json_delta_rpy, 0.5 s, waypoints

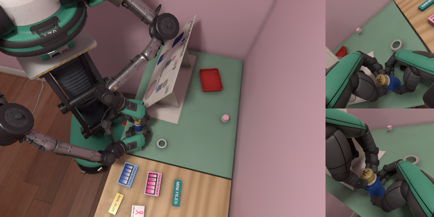R 372 103 19, -62 51 -60, 64 77 0, 31, tips 15 23 124, 24 69 125, 6 69 125, -10 43 56, -22 41 51. L 365 108 73, -3 1 -100, -66 -75 1, 21, tips 16 -28 124, 23 -64 125, 6 -64 125, -10 -40 63, -21 -39 57. Base. Camera 724 -54 939, -35 29 -89, 62 79 2

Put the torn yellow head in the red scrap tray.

{"right": {"position": {"x": -0.1, "y": 0.2, "z": -2.7}, "rotation": {"roll": 0.0, "pitch": 0.4, "yaw": -0.5}, "grip": 0.17, "thumb": {"thumb_x": 2.0, "thumb_y": 28.0, "thumb_z": -9.0}, "index": {"index_x": -2.3, "index_y": -16.4, "index_z": -5.0}, "middle": {"middle_x": -0.6, "middle_y": -12.2, "middle_z": -4.0}, "ring": {"ring_x": -0.2, "ring_y": -0.2, "ring_z": -0.1}, "little": {"little_x": 1.1, "little_y": -1.8, "little_z": 1.5}}, "left": {"position": {"x": 50.6, "y": 22.3, "z": 60.9}, "rotation": {"roll": 5.3, "pitch": 5.6, "yaw": 7.5}, "grip": 0.07, "thumb": {"thumb_x": 0.6, "thumb_y": -11.5, "thumb_z": -2.9}, "index": {"index_x": -0.7, "index_y": 6.8, "index_z": -1.9}, "middle": {"middle_x": -0.1, "middle_y": 5.9, "middle_z": -2.4}, "ring": {"ring_x": 0.0, "ring_y": 0.0, "ring_z": -4.0}, "little": {"little_x": 0.0, "little_y": -0.8, "little_z": -3.5}}, "base": {"forward": 0.2, "left": 0.0, "turn_left": 0.0}}
